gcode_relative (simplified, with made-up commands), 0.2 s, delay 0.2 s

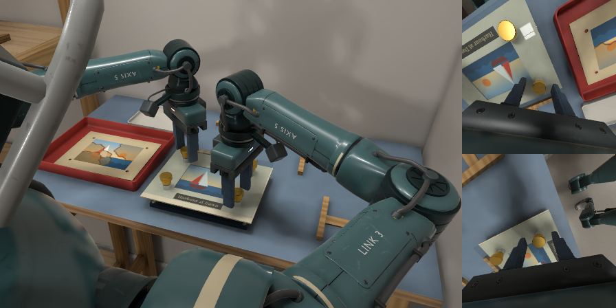R 464 -119 67, 0 -1 -100, -97 24 0, 50. L 566 29 66, -1 0 -100, 64 77 -1, 50. Base. Camera -81 -269 546, 79 24 -57, 30 -95 2

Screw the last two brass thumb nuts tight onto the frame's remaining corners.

T1 G91 G1 X-2.1 Y-0.7 Z22.0 A0.0 B0.0 C2.3 S61.5
T2 G91 G1 X-1.9 Y1.1 Z22.8 A0.0 B0.0 C1.8 S61.4
